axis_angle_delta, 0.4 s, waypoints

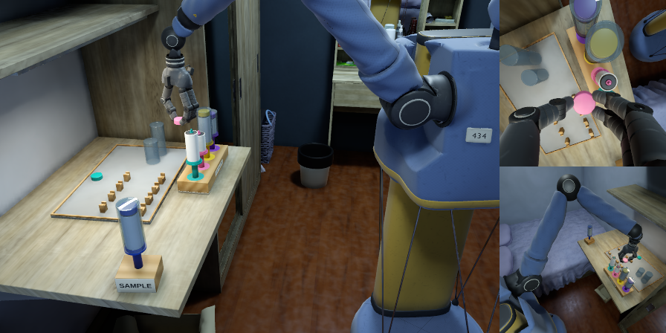R -160 -928 1099, 0 -2 -100, 60 80 -2, 29, tips 0 -26 176, 15 25 178, -15 26 177. Base. Camera 1242 -715 1658, -88 1 -48, 3 100 -2

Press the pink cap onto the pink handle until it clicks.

position: 2.5 5.1 -1.0; rotation: 0.69 -0.10 0.71 3.9; gripper: 1.5; thumb: 0.0 2.9 -1.3; index: 0.0 -2.3 -0.9; middle: 0.0 -2.4 -0.9
base: 0.0 0.0 0.0
